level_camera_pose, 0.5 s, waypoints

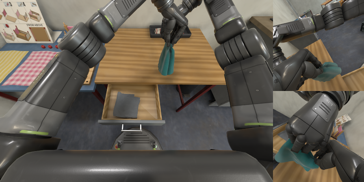R 162 293 486, -2 99 -17, -100 -1 5, 0, tips 16 37 124, 23 50 126, 4 49 125, -13 47 122, -28 49 110. L 161 259 393, 1 98 -17, -100 1 -3, 0, tips 14 -34 125, 22 -48 125, 4 -50 126, -13 -47 121, -28 -48 109. Base. Head 0 54. Camera 1288, 0 87 49, 100 0 0
R541573371498599483400499505000t500500500i500500500m500500500r500500500l500500500 L540565348501598483400501497000t500500500i500500500m500500500r500500500l500500500 B500500500 E500500

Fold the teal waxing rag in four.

R546574372498598478400499505000t501515495i498490497m501496498r500501500 L546563350501598478400500496000t502480493i499507497m500504498l500499500
